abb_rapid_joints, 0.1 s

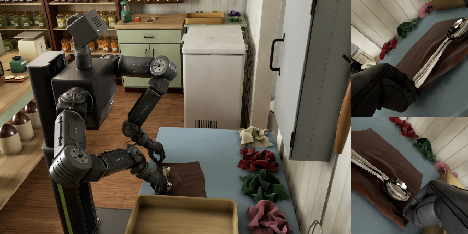R joints 77 73 -118 137 15 -56 84, 372 -233 786, -2 0 -100, 99 14 -2, 0, tips 13 41 101, 14 46 105, 5 39 102, -8 36 47, -18 35 43. L joints 102 -17 -138 124 45 -81 160, 334 -30 784, 10 1 -99, -99 -4 -10, 0, tips 16 -37 102, 21 -47 105, 7 -43 103, -9 -36 47, -18 -35 43. Torso joints 677. Base. Camera 596 -1253 1675, -13 87 -47, 99 13 -3
T_ROB_R: MoveAbsJ [76.5,73.4,-118.4,136.8,15.1,-55.8,84.0], vmax, fine, tool0;
T_ROB_R: g_MoveTo 0.0;
T_ROB_R: Set_thumb [13.3,40.7,101.0];
T_ROB_R: Set_index [14.4,46.1,105.0];
T_ROB_R: Set_middle [4.6,38.7,101.6];
T_ROB_R: Set_ring [-8.1,35.9,47.0];
T_ROB_R: Set_little [-18.3,34.7,43.0];
T_ROB_L: MoveAbsJ [101.9,-16.6,-138.0,124.1,45.5,-80.8,159.5], vmax, fine, tool0;
T_ROB_L: g_MoveTo 0.0;
T_ROB_L: Set_thumb [15.9,-37.3,102.2];
T_ROB_L: Set_index [20.7,-47.1,105.4];
T_ROB_L: Set_middle [6.7,-42.7,103.2];
T_ROB_L: Set_ring [-8.6,-36.1,46.7];
T_ROB_L: Set_little [-18.4,-35.3,42.8];
Set_torso [677.0];
Set_base [0.0,0.0,0.0];

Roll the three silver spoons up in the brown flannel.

T_ROB_R: MoveAbsJ [75.5,74.5,-117.9,138.2,10.7,-56.4,86.4], vmax, fine, tool0;
T_ROB_R: Set_thumb [16.2,57.9,91.3];
T_ROB_R: Set_index [16.4,31.3,98.6];
T_ROB_R: Set_middle [4.3,33.2,98.3];
T_ROB_R: Set_ring [-8.2,35.5,47.4];
T_ROB_R: Set_little [-17.8,33.9,43.6];
T_ROB_L: MoveAbsJ [103.1,-15.8,-136.9,124.9,46.4,-80.9,159.0], vmax, fine, tool0;
T_ROB_L: Set_thumb [16.9,-59.4,90.1];
T_ROB_L: Set_index [16.8,-32.4,98.8];
T_ROB_L: Set_middle [4.4,-33.6,97.9];
T_ROB_L: Set_ring [-8.7,-36.3,46.4];
T_ROB_L: Set_little [-17.9,-34.5,43.6];
Set_base [0.0,0.1,0.0];
